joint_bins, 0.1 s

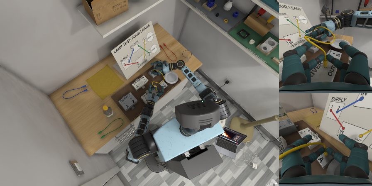R joints 23 26 -20 76 96 -58 16, 583 -115 102, 39 86 -34, 91 -42 -2, 66, tips 19 -41 131, 19 41 131, -19 9 127, -19 -9 127. L joints -9 14 -41 108 20 -6 74, 433 -77 109, 71 -70 -7, -70 -71 -1, 66, tips 19 42 131, 19 -41 131, -19 -9 126, -19 8 126. Torso joints 826. Base. Camera 44 251 1260, 32 -15 -94, -41 -91 0

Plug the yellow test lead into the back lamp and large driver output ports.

128 127 128 125 129 128 126 151 128 128 128 128 128 128 128 128 128 128 128 128 129 129 128 127 129 130 128 152 128 128 128 128 128 128 128 128 128 128 128 128 128 128 128 128
